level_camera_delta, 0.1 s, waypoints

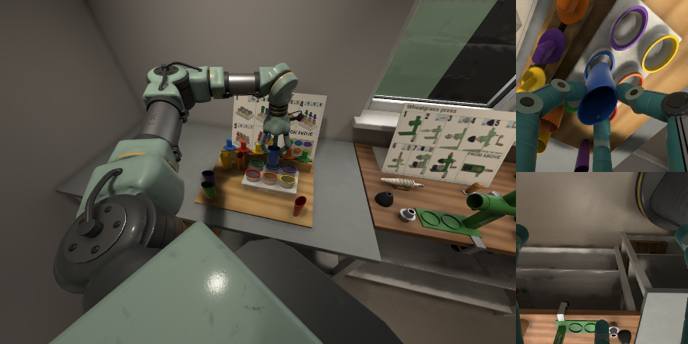R 502 334 -130, 0 100 0, -75 0 66, 142, tips 0 -82 147, 71 41 147, -71 41 147. L 61 419 502, 0 100 0, 78 0 -63, 33, tips 0 23 146, 22 -13 146, -21 -12 146. Base. Head 41 47. Camera 591, 0 74 68, 100 0 0

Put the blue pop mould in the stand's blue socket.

R501500500500500500500 L500530500500500500485t500497499i493504498m506502498 B500500499 E496500
